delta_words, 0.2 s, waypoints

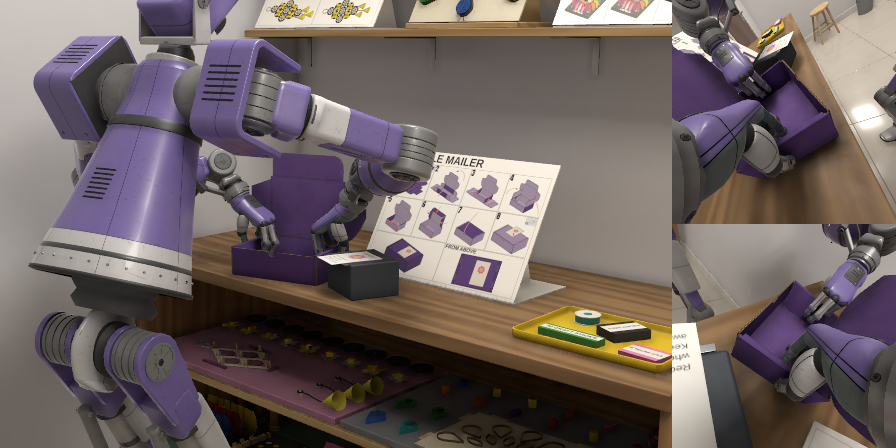R -10 492 2031, 10 99 -5, -90 11 42, 4, tips 14 33 123, 25 52 125, 5 51 123, -10 43 56. L -186 493 2125, -1 100 2, -88 -2 47, 19, tips 16 -32 123, 24 -66 125, 6 -66 124, -10 -43 57. Base. Camera 524, 0 19 98, 100 0 0

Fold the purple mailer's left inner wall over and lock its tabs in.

R right 1 down 2 tipaway 0 close 4t502530487i497492496m500484490r500500500 L left 4 down 17 tipaway 1 tipleft 4 close 15t501483495i498508498m500510498r500500499 B500500500
